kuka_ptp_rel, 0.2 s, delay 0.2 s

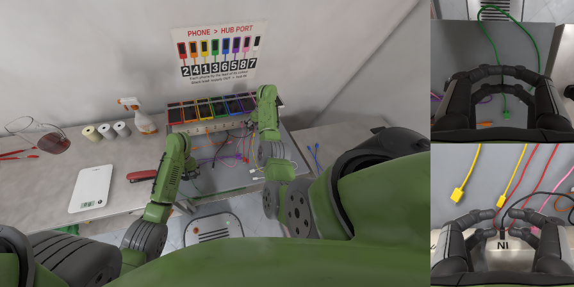R joints 18 18 44 37 137 123 30, 582 -357 47, 0 0 -100, 0 100 0, 18, tips 18 -17 131, 18 17 131, -18 17 131, -18 -17 131. L joints -23 -34 76 62 125 145 56, 365 61 40, -15 0 -99, 0 100 0, 0, tips 18 4 131, 18 -5 131, -18 -6 130, -18 6 130. Torso joints 708. Base. Camera 100 -15 740, 52 -11 -85, -20 -98 0

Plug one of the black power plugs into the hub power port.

R: PTP_REL {A1 0.97, A2 -10.04, A3 10.32, A4 3.55, A5 -4.06, A6 6.38, A7 -11.06}
R: GRIP(18.3)
L: PTP_REL {A1 -0.31, A2 -0.08, A3 -2.92, A4 1.69, A5 2.31, A6 -2.33, A7 2.05}
L: SET_thumb({thumb_x 0.0, thumb_y 4.6, thumb_z 4.7})
L: SET_index({index_x 0.0, index_y -5.0, index_z 6.5})
L: SET_middle({middle_x 0.0, middle_y -4.3, middle_z 6.8})
L: SET_ring({ring_x 0.0, ring_y 3.8, ring_z 4.9})
